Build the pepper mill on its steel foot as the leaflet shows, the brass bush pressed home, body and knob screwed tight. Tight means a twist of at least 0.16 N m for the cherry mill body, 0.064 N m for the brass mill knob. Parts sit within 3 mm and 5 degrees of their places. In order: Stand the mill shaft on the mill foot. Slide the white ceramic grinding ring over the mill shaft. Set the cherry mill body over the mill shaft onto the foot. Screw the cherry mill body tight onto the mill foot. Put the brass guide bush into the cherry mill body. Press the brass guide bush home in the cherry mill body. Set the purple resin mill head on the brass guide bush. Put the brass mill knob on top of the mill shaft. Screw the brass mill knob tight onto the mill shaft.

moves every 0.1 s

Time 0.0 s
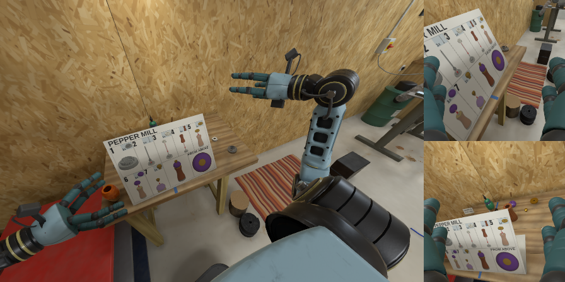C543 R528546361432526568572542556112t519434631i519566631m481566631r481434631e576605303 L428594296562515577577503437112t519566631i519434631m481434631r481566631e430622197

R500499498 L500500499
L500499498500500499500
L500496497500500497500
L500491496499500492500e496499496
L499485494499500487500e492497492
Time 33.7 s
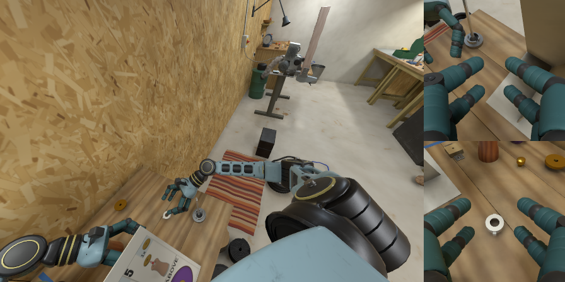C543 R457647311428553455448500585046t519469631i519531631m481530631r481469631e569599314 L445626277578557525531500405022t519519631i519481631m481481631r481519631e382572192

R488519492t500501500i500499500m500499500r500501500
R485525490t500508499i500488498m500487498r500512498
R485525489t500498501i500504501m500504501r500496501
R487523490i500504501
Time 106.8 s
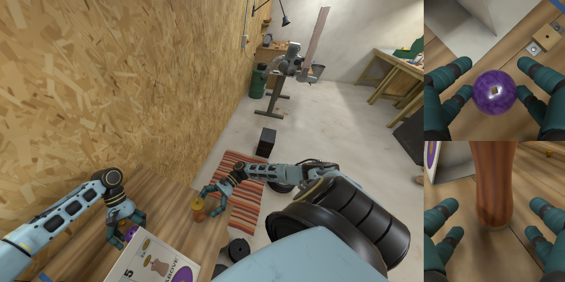C543 R495657314426529439436500577075t519454631i519545631m481545632r481455631e583595308 L432644284531578446411504456047t519532631i519469631m481467631r481533631e402581241

L534470533499476500500
L537467532498476499500
L541465531498476499500m500514498
L545464529498476498500r500486498
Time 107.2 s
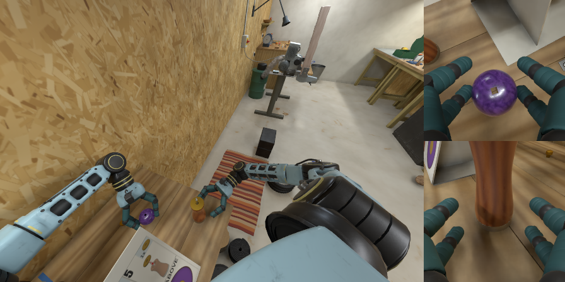C543 R495657314426529439436500577075t519454631i519545631m481545632r481455631e583595308 L445633296545577455427503432047t519532631i519469631m481467631r481533631e406579246

L548464527498476498500e511493514
L550464524497477497500m500514497e510491512
L552464522497478497500
L549466519497479496500
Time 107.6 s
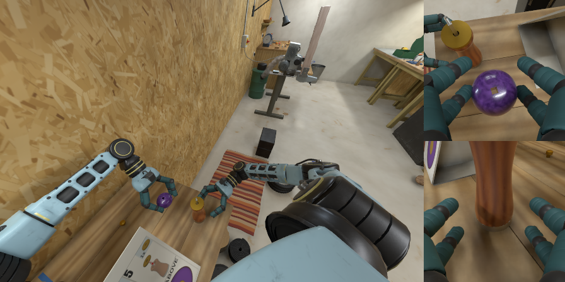C543 R495657314426529439436500577075t519454631i519545631m481545632r481455631e583595308 L462621306557575466448501415047t519532631i519469631m481468631r481533631e410576250

L546469515498482496500r500485497
L534476510499486497500
L520486505m500515497
hold
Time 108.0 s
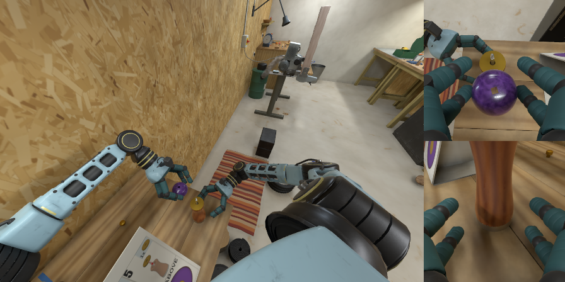C543 R494657314426529439436500577075t519454631i519545631m481545632r481455631e582595308 L474613310564572475464500407047t519532631i519469631m481468631r481533631e412575252

L502498499500499499500
Lr500484497
hold
L502500497
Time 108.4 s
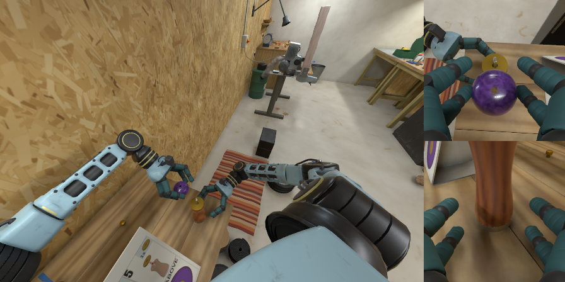C543 R495657314426529439436500577075t519454631i519545631m481545632r481455631e582595308 L475612311565572475464500407047t519532631i519469631m481468631r481533631e412576252

L510500494
L520501490500499500500r500483496
L528501487
L530502486499499500500m500516496
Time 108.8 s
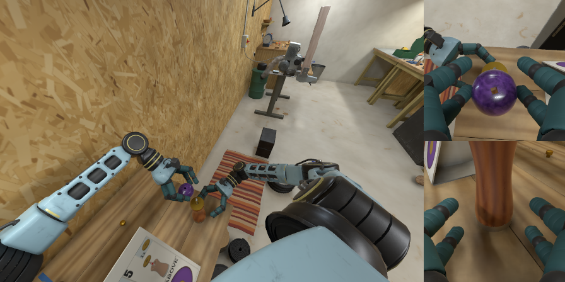C543 R495657314426529439436500577075t519454631i519545631m481545632r481455631e583595308 L481613308565572476465500406047t519532631i519469631m481468631r481532631e413577252

L525505488
L518509491
L509512495500499500500e502504500
L504514497r500483496e501504499
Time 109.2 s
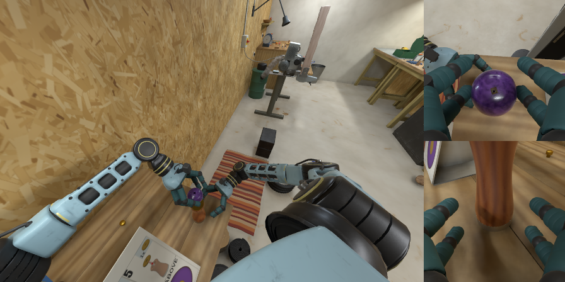C543 R494657314426529439436500577075t519454631i519545631m481545632r481455631e582595308 L488615306565572475466499406047t519532631i519469631m481467631r481532631e414579252

L501514498m500517496e501504499
L500514498
L500516498
L499517498m500518496
